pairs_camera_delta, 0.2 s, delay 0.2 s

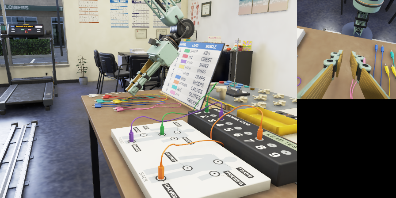R -67 -44 1066, -63 77 -7, -39 -24 89, 24. Base. Camera 1117, 0 -97 -25

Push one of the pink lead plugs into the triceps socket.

position x=-40 y=+27 z=+42 rotation rx=-6.1 ry=-2.4 rz=+13.5 grip=+1 | base forward=+0 left=+0 turn_left=+0.0
